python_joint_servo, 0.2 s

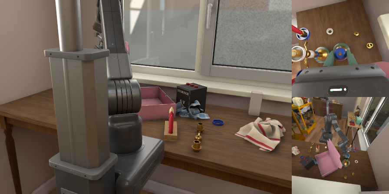R joints -41 44 60 25 54 128, 566 457 1111, 7 52 -85, 99 -14 0, 39. Torso joints 535. Base. Camera -625 -395 1373, 87 39 -31, 41 -91 2
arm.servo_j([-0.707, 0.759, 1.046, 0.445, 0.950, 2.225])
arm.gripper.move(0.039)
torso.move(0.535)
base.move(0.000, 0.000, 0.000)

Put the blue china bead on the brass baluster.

arm.servo_j([-0.724, 0.782, 1.012, 0.432, 0.951, 2.257])
arm.gripper.move(0.029)
